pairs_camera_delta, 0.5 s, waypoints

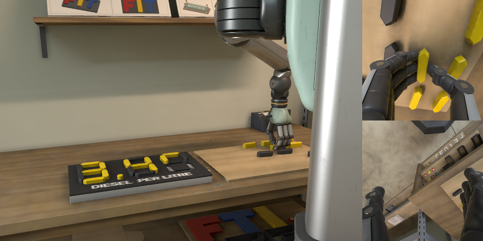R 590 -78 958, 1 97 22, -96 -5 28, 126, tips 0 -75 145, 23 74 147, 0 74 147, -23 74 147. L 365 91 1333, 1 97 22, -44 -20 88, 12, tips 0 15 144, 23 -14 146, 0 -15 146, -23 -15 146. Base. Camera 425, -1 -97 -23

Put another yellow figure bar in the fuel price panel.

R: position x=+0 y=+0 z=+0 rotation rx=+0.0 ry=+0.0 rz=-0.1 | L: position x=-27 y=-34 z=-21 rotation rx=+0.1 ry=+0.5 rz=+0.2 grip=-12 thumb thumb_x=+0 thumb_y=-8 thumb_z=-3 index index_x=+0 index_y=+6 index_z=-2 middle middle_x=+0 middle_y=+5 middle_z=-2 ring ring_x=+0 ring_y=+4 ring_z=-2 | base forward=+0 left=+0 turn_left=+0.0
